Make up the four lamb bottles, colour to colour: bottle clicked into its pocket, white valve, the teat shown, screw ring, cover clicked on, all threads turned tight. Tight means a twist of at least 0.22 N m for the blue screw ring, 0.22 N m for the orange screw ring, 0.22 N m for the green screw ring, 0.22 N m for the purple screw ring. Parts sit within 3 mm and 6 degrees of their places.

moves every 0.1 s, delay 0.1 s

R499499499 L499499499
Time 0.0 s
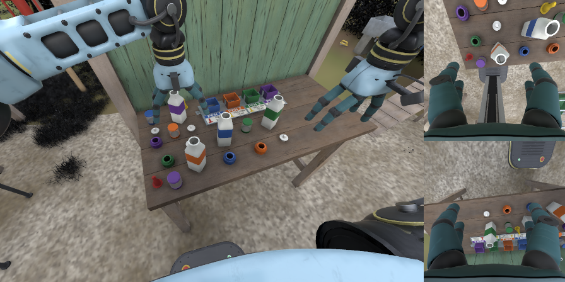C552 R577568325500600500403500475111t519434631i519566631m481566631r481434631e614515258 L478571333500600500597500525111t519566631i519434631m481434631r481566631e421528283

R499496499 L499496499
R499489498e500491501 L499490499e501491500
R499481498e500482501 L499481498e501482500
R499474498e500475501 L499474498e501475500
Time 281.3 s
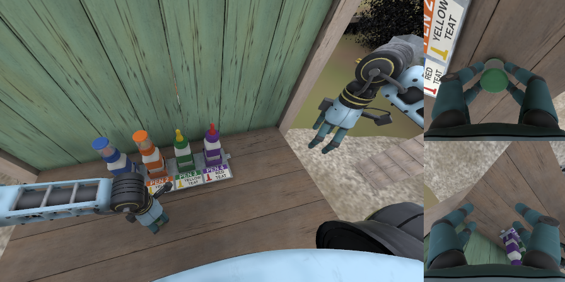C552 R581593329499600500452500412067t519458631i519542631m481542631r481458631e622560268 L454641283500600500572500430027t518521632i519478632m481478632r481523631e385564258

Lt500489495i500517493m500517493r500484494
Lt500483493i500524489m500525489r500476490
L499494499500499500500t500485494i500522490m500523490
L499484499i500521491
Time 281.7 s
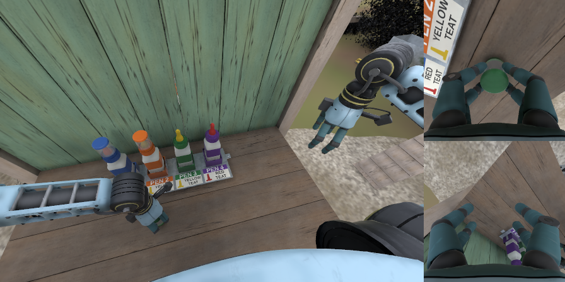C552 R581593329499600500452500412067t519458631i519542631m481542631r481458631e622560268 L454641283500600500572500430022t519519630i519481630m481480630r481521630e385564258

L500469500500496500500m500521491
L501454502500492500500
L502443507500486500500
L504435512500480500500
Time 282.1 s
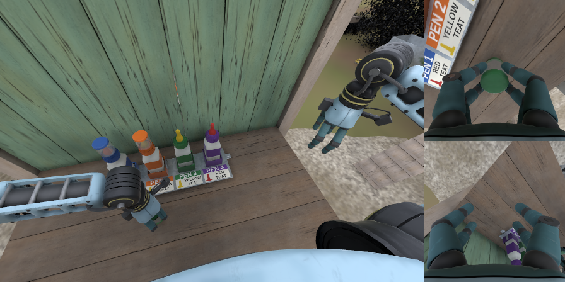C552 R581593329499600500452500412067t519458631i519542631m481542631r481458631e622560268 L454633283500600500575500434021t519518630i519481630m481481630r481520630e384560257

L506432519500475500500
Re500498501 L509433527500473500500e511470517
L512436535500472500500e517470523
L515441542500472500500e522473527
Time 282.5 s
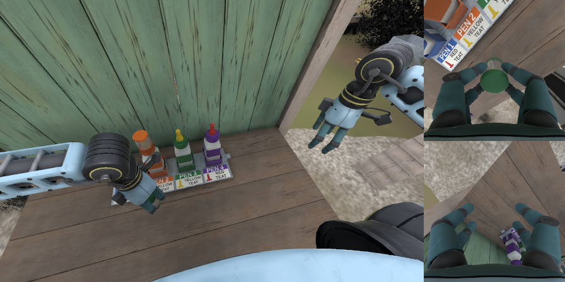C552 R581593329499600500452500412067t519458631i519542631m481542631r481458631e622560268 L455611289500600500589500455021t519518630i519481630m481481630r481520630e385551260

Re499502501 L518448549500472500500e527475529
L520455555500472500500
L521461559500472500500
L521464561501472499500
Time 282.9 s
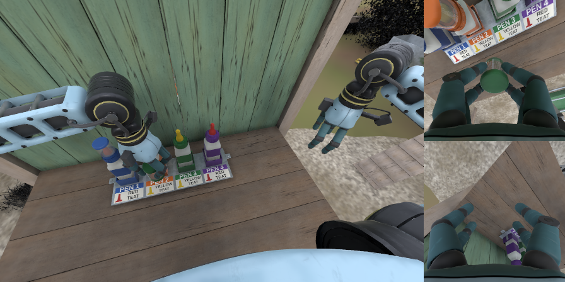C552 R581593329499600500452500412067t519458631i519542631m481542631r481458631e622560268 L460593305500600500599500486021t519518630i519481630m481481630r481520630e393543270

L520469558501474499500
L518473553501478500500
L515479545501483500500
L513485537502489500500
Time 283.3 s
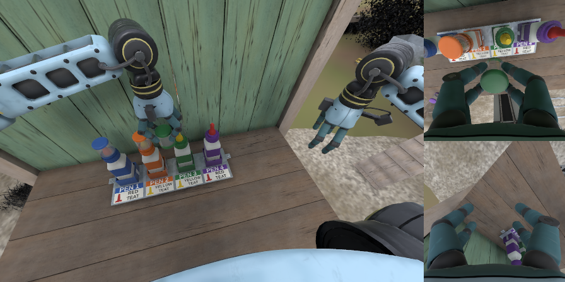C552 R581593329499600500452500412067t519458631i519542631m481542631r481458631e622560268 L467582325500600499599500516021t519518630i519481630m481481630r481520630e407537279

L509495528502494500500
L505505517
L502509508501499500500t499488496
L500507502
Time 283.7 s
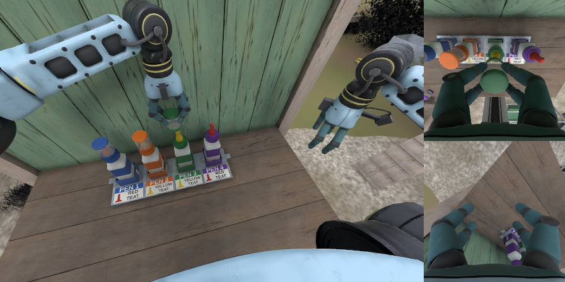C552 R581593329499600500452500412067t519458631i519542631m481542631r481458631e622560268 L470579336500600499597500525021t519518630i519481630m481481630r481520630e415536284

hold
L499501499
hold
hold
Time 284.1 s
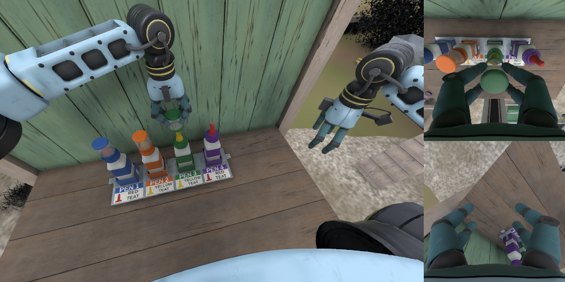C552 R581593329499600500452500412067t519458631i519542631m481542631r481458631e622560268 L471581337500600500597500526021t519519630i519481630m481481630r481520630e416537284

L500505499
L500511499
L500519499
L499524499
L499527499
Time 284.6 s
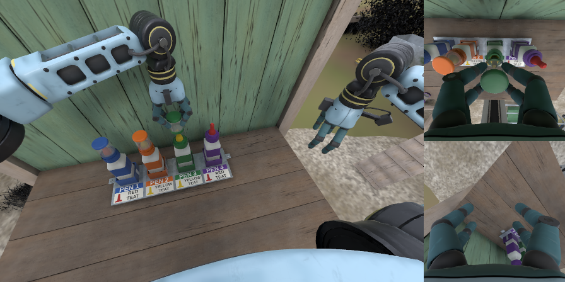C552 R581593329499600500452500412067t519458631i519542631m481542631r481458631e622560268 L471584337500600500597500526021t519519630i519481630m481481630r481520630e416538284

L499528499
L500525499
L499521498
L499518498
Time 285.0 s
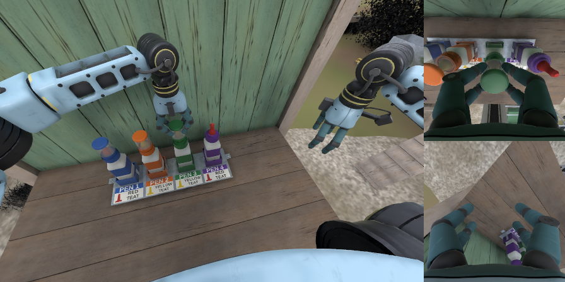C552 R581593329499600500452500412067t519458631i519542631m481542631r481458631e622560268 L471594337500600500597500526021t519519630i519481630m481481630r481520630e415542285

L499517498
L499515499
L499517499
L499517499500500500500t500486495i500521491
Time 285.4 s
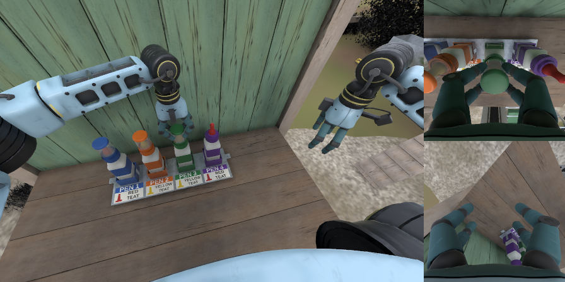C552 R581593329499600500452500412067t519458631i519542631m481542631r481458631e622560269 L471598338500600500597500526021t519519630i519481630m481481630r481520630e415544285

L499515499
L499511499
L499505499
L499501499
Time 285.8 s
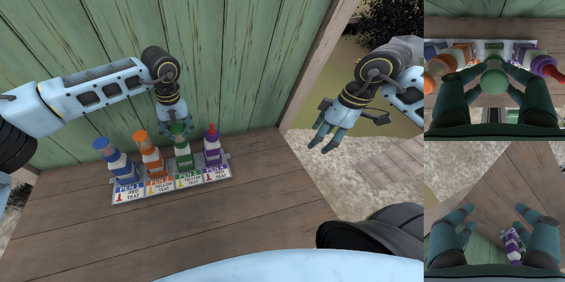C552 R581593329499600500452500412067t519458631i519542631m481542631r481458631e622560269 L471598338500600501597500526021t519519630i519481630m481481629r481520630e414545286

L499497499
L499496499
hold
hold
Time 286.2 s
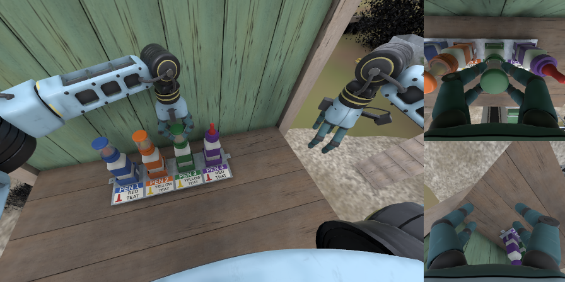C552 R581593329499600500452500412067t519458631i519542631m481542631r481458631e622560268 L471597337500600500597500526021t519519630i519481630m481480630r481520630e415544285

hold
L499498499t500493498i500511497m500511497r500489497
L499499499t500499500i500500499m500500499r500499500
Lt500502500i500498500m500498500r500502500
L499498499t500504500i500496500m500496500r500504500
L499488499t500508500i500493500m500493500r500508500
